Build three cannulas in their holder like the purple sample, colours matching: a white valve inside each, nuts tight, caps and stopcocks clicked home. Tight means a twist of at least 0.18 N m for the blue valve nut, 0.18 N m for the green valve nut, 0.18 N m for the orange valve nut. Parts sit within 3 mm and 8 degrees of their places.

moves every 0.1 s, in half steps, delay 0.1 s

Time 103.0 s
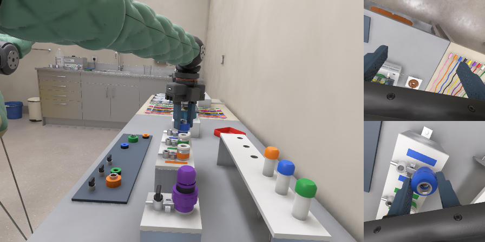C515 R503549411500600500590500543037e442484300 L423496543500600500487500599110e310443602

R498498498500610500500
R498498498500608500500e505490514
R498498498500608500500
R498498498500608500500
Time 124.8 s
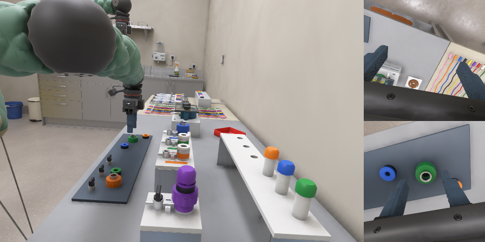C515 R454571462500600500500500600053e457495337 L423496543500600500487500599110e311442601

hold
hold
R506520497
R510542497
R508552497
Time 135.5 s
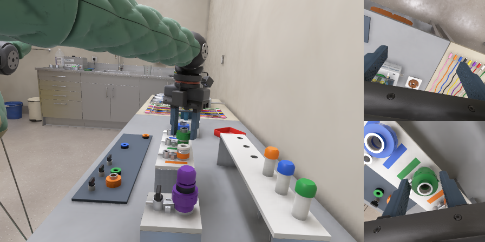C515 R504549391500600500595500469047e433486285 L423496543500600500487500599110e310443602

R498498498500394502500e509512509
R498498498500392502500
R498496498500390500500
R498498498502388500500e506514505
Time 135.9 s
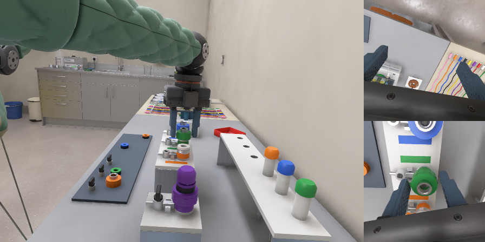C515 R503549391500600500590500544047e433488285 L423496543500600500487500599110e310443602

R500498498502390500500
R498498498500392500500
R498498498500394500500e506514505
R498496498500390500500
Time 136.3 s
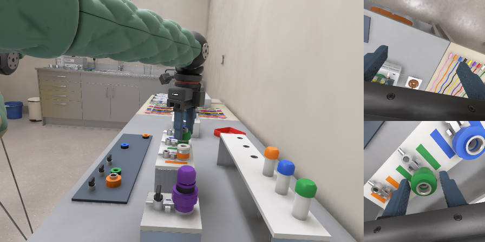C515 R503549391500600500533500595047e434490285 L423496543500600500487500599110e310443602

R498496496500390500500
R498498498500392500500e507508507
R498498498500392500500
R498498498500398500500
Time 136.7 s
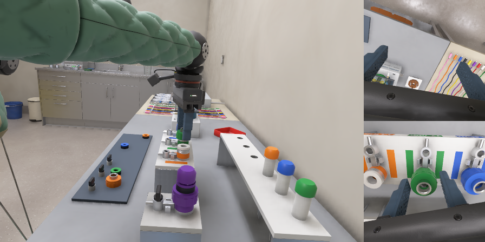C515 R504549391500600500456500590047e434491285 L423496543500600500487500599110e310443602

R498498498500434500500
R498498498500474500500
hold
hold
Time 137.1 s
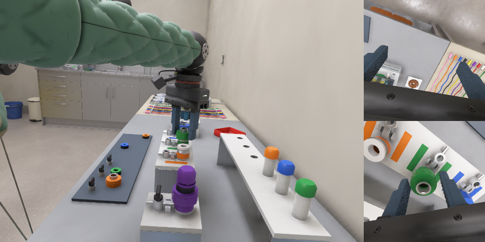C515 R503549391500600500425500566047e434493285 L423496543500600500487500599110e310443602

R498496498500500500460
R500498498500500500460
R500498498500500500460
R498498498502500500462
R496498498502508500500
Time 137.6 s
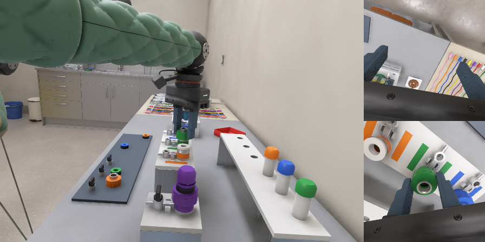C515 R504549391500600500425500566037e434493285 L423496543500600500487500599110e310443602

R498498496500546500500
R498498496500590500500e507492511
R498498498500614500500
R498498498500616500500
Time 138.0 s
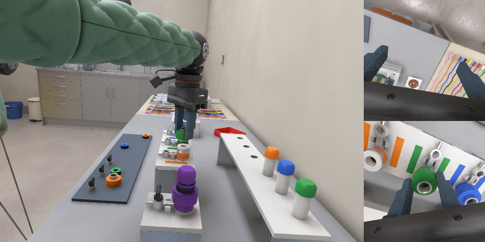C515 R504549390500600500459500591037e434491285 L423496543500600500487500599110e310443602

R498498498500614500500e505496508
R498500498500616500500
R498500500500614500500e507494511
R498500500500618500500
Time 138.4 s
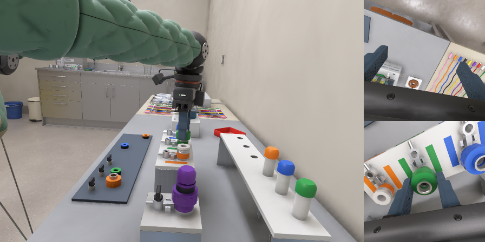C515 R504549390500600500530500596037e434490285 L423496543500600500487500599110e310443602

R498500498500616500500e505490510
R498500498500616500500
R498500498500616500500
R498500498500616498500e505496508
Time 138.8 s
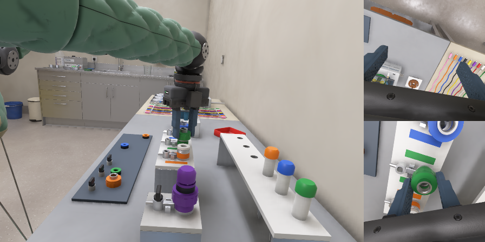C515 R503549390500600499595500531037e433487285 L423496543500600500487500599110e311443602

R498500500500616498500
R498500500500618500500e505490510
R498500498500618500500
R498500498500616500500
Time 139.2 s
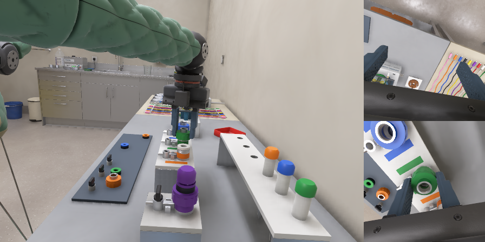C515 R503549391500600499587500451037e433484286 L423496543500600500487500599110e311443602

R498500498500614500500e505494510
R498500498500614500500
R498500498500618498500
R500500498500616498500e505490510
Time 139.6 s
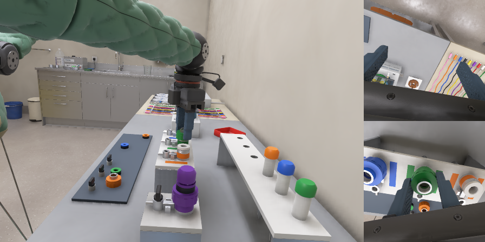C515 R503550391500600499522500402037e433482286 L423496543500600500487500599110e311443601

R500500498500618500500
R500500498500618500500e505488512
R498500498500618500500
R498502496500616500500e505488512
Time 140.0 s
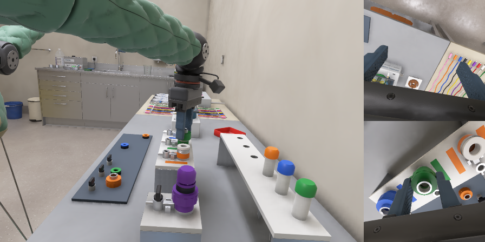C515 R503550391500600500442499419037e433479287 L423496543500600500487500599110e311443602

R498502496500616500500
R498502496500614500500
R498502498500616500500e505488514
R498502498500610500500
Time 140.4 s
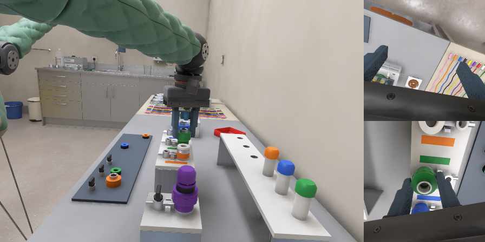C515 R504550391500600500401500488037e432475288 L423496543500600500487500599110e311443602

R498502498500568500500
R498500498500526500500
hold
hold
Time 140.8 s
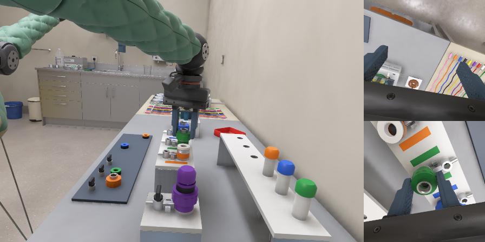C515 R504550391500600500405500530037e432474288 L423496543500600500487500599110e311443601

R498498498500500500500
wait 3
R498498498500500500510
hold
hold
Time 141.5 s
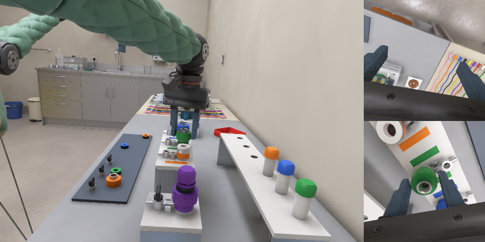C515 R504550391500600500405500530047e432474288 L423496543500600500487500599110e310443602

hold
R498496498500496500500
R498498496500464500500
R498500496500422500500
R498502496502396500500e508520503
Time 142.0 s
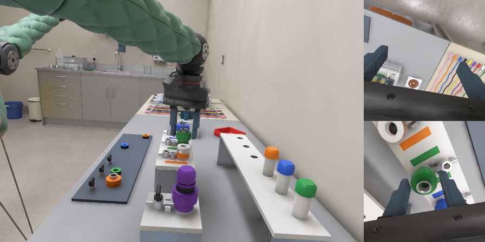C515 R504550391500600500401500514047e432476288 L423496543500600500487500599110e310443602

R498500498502392500500
R498496498500392500500
R498496498500390500500
R498498498500390500500e508518505
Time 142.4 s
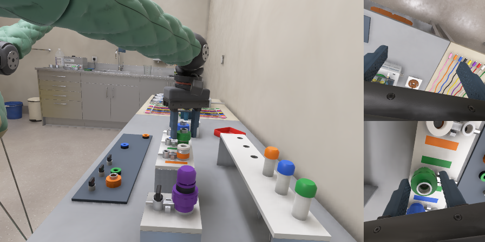C515 R503550391500600500420499441047e433479287 L423496543500600500487500599110e310443602

R498498496500390500500
R498496498500392500500
R498498498502392500500e508516505
R498498498502392500500
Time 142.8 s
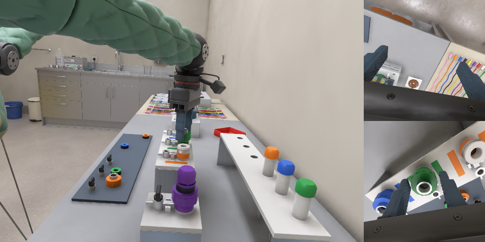C515 R503550391500600499486499401047e433482286 L423496543500600500487500599110e310443601

R498498496500392500500
R498498496500390500500e509516507
R500498498500392500500
R500498498500392500500
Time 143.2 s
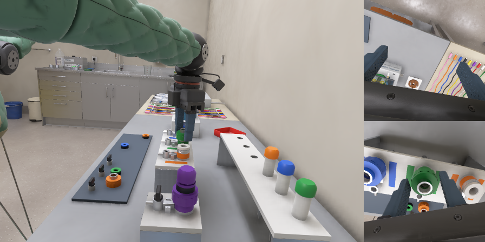C515 R503550390500600499559500419047e433484286 L423496543500600500487500599110e310443602

R498498498500392500500e509516507
R498496498502390500500
R498496498502392500500
R498498498500392500500e509516507
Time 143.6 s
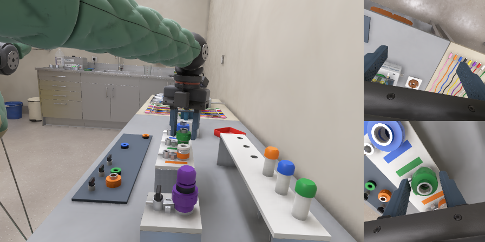C515 R504550391500600500597500475047e433486285 L423496543500600500487500599110e310443602

R498498498500392500500
R498496498500392500500e509512509
R498498498500392500500
R498498498500392500500e507508507
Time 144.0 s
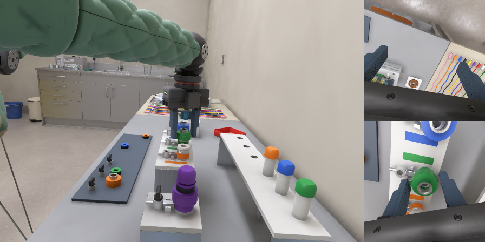C515 R503550391500600500586500550047e433489285 L423496543500600500487500599110e310443602

R498498498500392500500
R500496498500392500500
R498498498500390502500e506514505
R498498496500390502500
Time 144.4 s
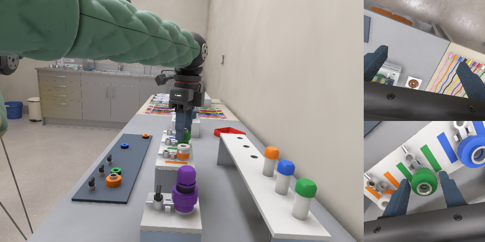C515 R504550391500600500516500599047e434491285 L423496543500600500487500599110e310443602

R498496498500392500500
R498498498500392500500e506514505
R498498498500396500500
R498498498500426500500
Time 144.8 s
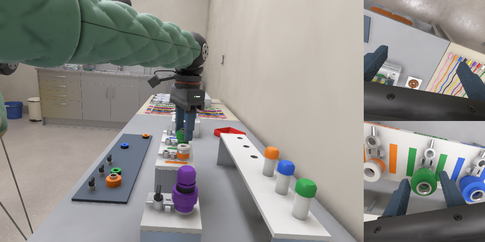C515 R503550391500600500443500582047e434493285 L423496543500600500487500599110e310443602

R498498498500466500500
hold
hold
R498496498500500500460
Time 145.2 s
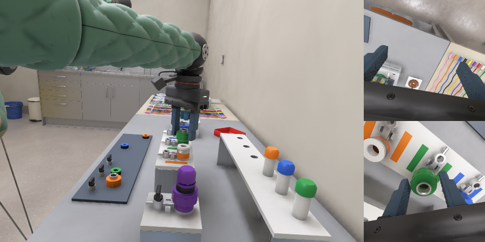C515 R503550391500600500425500566047e434493285 L423496543500600500487500599110e310443602

R498498498500500500460
R500498498502500500460
R498498498502500500490
R498498498500504500490
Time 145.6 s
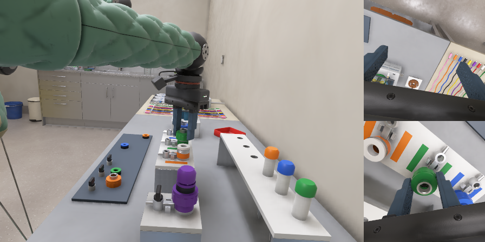C515 R503550391500600500424500566037e434493285 L423496543500600500487500599110e310443602

R498498498500536500490e505496508
R498498498500576500500
R498498498500600500500
R498498498500610500500e505494508
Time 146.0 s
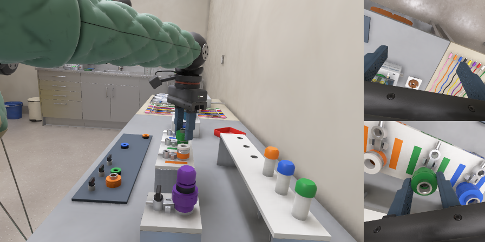C515 R503550391500600500461500592037e434492285 L423496543500600500487500599110e310443602

R498498498500608500500
R498498498500608500500
R498498498500610500500e505496508
R498498498500608500500
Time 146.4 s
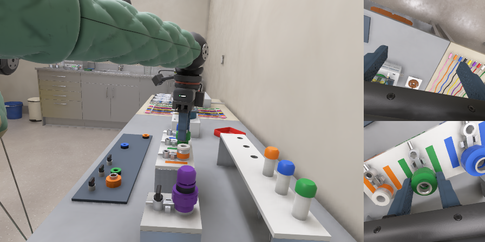C515 R503550391500600500528500596037e434491285 L423496543500600500487500599110e310443602

R498498498500608498500e505490510
R498500498500608498500
R500500498500608500500
R500500498500610500500e507494511
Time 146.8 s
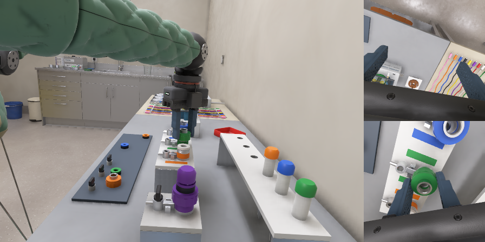C515 R503550391500600499592500539037e434488285 L423496543500600500487500599110e310443602

R498500498500606500500
R498500498500608498500
R498500498500610500500e505496508
R498500498500610500500
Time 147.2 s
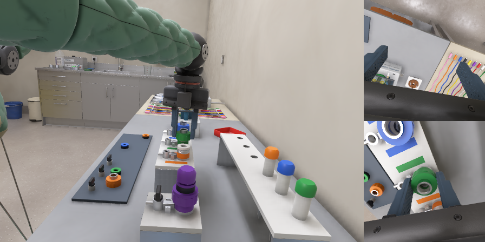C515 R503550391500600499596500473037e433487285 L423496543500600500487500599110e311443602

R498500498500608500500e507490513
R498500498500610500500
R498500498500610500500
R498500498500608500500e505492510
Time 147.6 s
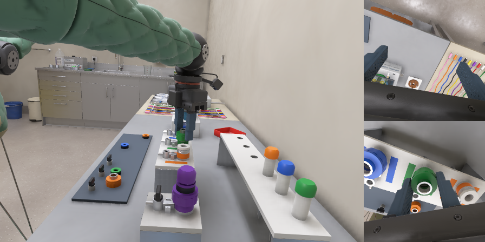C515 R504550391500600500539500408037e433484286 L423496543500600500487500599110e311443602

R498500498500606500500
R498500498500608500500
R498500498500610500500e505492510
R498500498500610500500
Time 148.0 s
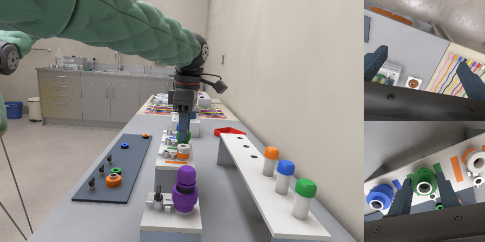C515 R503550391500600500464500407037e433481286 L423496543500600500487500599110e311443602

R498500498500608500500
R498500498500610500500e505490512
R498500498500610500500
R498500498500608500500
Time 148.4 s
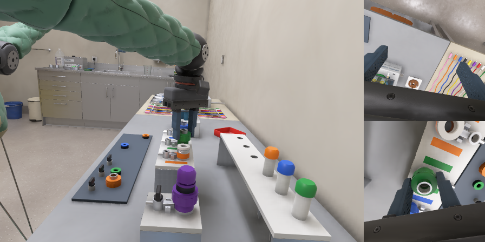C515 R503550391500600500409500460037e432478287 L423496543500600500487500599110e311443602

R498500498500608500500e507488515
R498500498500604500500
R498500498500574500500
R498500498500534500500
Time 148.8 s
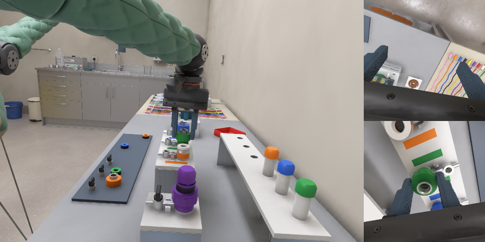C515 R503550391500600500404500527037e432475288 L423496543500600500487500599110e311443602

hold
hold
R498498498500500500500
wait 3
R498498498500500500510
hold
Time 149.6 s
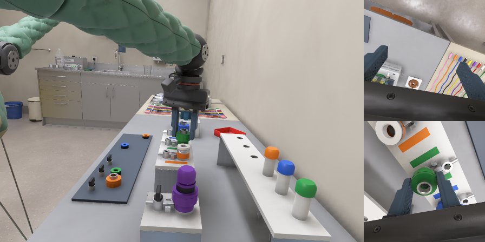C515 R503550391500600500405500531037e432475288 L423496543500600500487500599110e310443602

hold
hold
hold
R498498498500472500500
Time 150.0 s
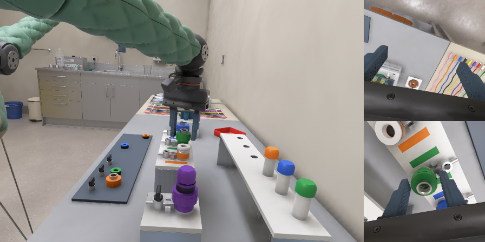C515 R503550391500600500405500531047e432475288 L423496543500600500487500599110e310443602

R498498498500428500500
R498500498500400500500
R498498496500392500500e508518505
R498498498502392500500
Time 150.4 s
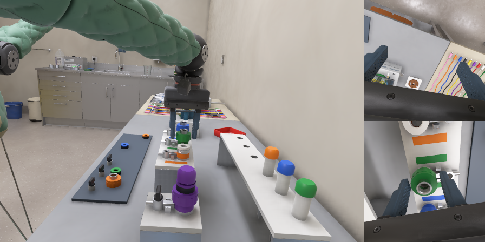C515 R503551391500600500405500470047e432478287 L423496543500600500487500599110e310443601

R498498498502392500500
R498498498500390500500e511518507
R500496496500392500500
R498498496500392500500
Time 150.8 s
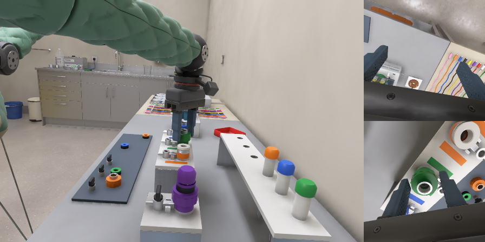C515 R503550391500600500453500412047e433481286 L423496543500600500487500599110e310443602

R498500496500390500500e509516507
R498496498500392500500
R498496498500392500500
R498498498500392500500e509516507
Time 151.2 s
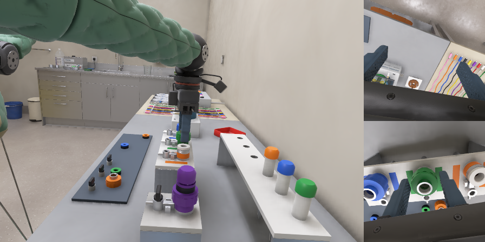C515 R503550391500600499520499402047e433483286 L423496543500600500487500599110e310443602

R500498498500392500500
R500496498502390500500
R498498498502390502500e506516503
R498498498500392500500
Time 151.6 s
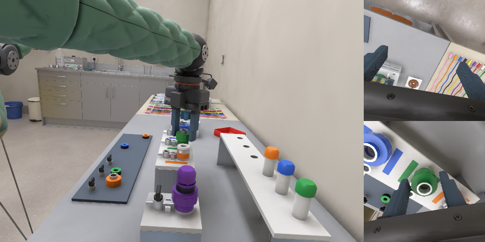C515 R504550390500600500589500454047e433486285 L423496543500600500487500599110e310443602

R498498498500392500500
R498498498500392500500e509512509
R498496498500390500500
R498496498500390500500
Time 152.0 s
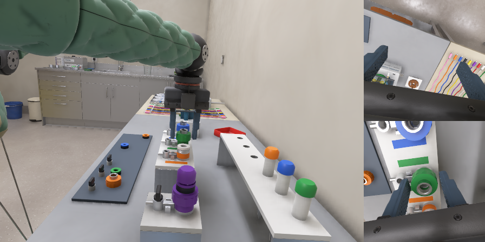C515 R503550391500600499596500529047e434488285 L423496543500600500487500599110e310443602

R498498498500392500500e506514505
R500498498500392500500
R498496498500390500500
R498498498500390502500e506514505
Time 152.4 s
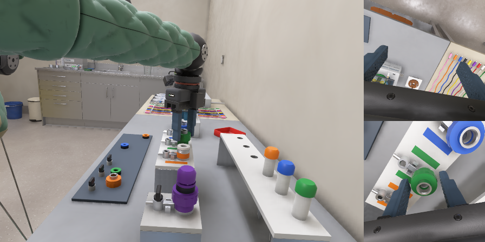C515 R504550391501600500547500588047e434490285 L423496543500600500487500599110e310443602

R498498498500392502500
R498498498500390500500e507508507
R498498498500392500500
R498496496500390500500
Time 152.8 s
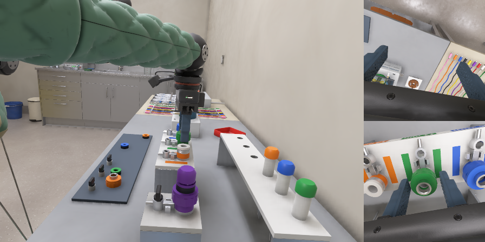C515 R503550391500600500472500596047e434492285 L423496543500600500487500599110e310443602

R498498498500392502500e506516505
R498498498500420500500
R500496498500458500500
hold
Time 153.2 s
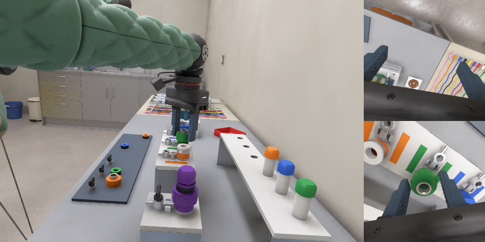C515 R503550391500600500425500566047e434493285 L423496543500600500487500599110e310443602

hold
R498498498502502500460
R498498498502500500460
R498498498500500500460
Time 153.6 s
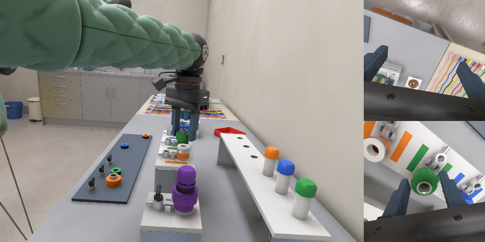C515 R504550391500600500424500565043e434494284 L423496543500600500487500599110e310443602

R498498498500500500460
R498498498500502500490
R498498498500528500490
R498498498500572500490e505494508
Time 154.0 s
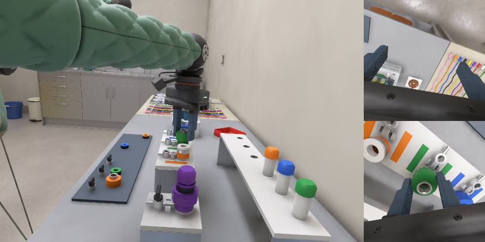C515 R503550391500600500426500567038e434494285 L423496543500600500487500599110e310443602

R498498498500604500500
R498498498500610500500
R498498498500614500500e507494511
R498498498500614500500
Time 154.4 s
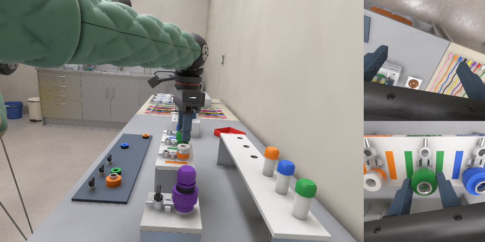C515 R504550390500600500498500600038e434491285 L423496543500600500487500599110e310443602

R498498498500614498500
R498498498500614498500e505496508
R498498498500592500500
R498498498500558500500
